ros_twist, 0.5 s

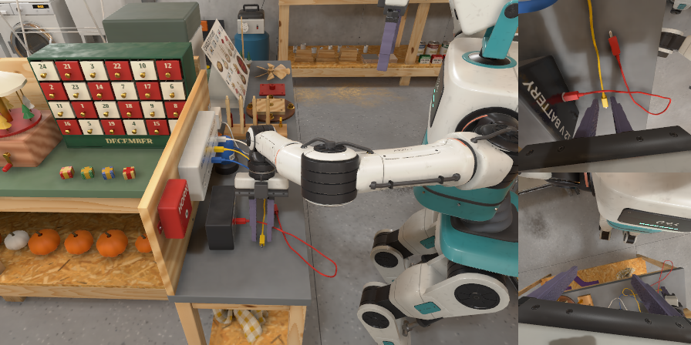R 282 -116 368, 0 0 -100, 0 100 0, 128. L 468 311 22, -12 32 -94, -94 -35 0, 28. Base. Camera 224 845 696, 33 -71 -62, -92 -40 -2

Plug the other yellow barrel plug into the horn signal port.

right_twist: {linear: {x: 0.000, y: 0.000, z: 0.000}, angular: {x: 0.00, y: 0.00, z: 0.00}}
right_gripper: {position: 0.128}
left_twist: {linear: {x: 0.000, y: 0.000, z: -0.004}, angular: {x: 0.00, y: 0.00, z: 0.00}}
left_gripper: {position: 0.000}
cmd_vel: {linear: {x: 0.000, y: 0.000}, angular: {z: 0.000}}
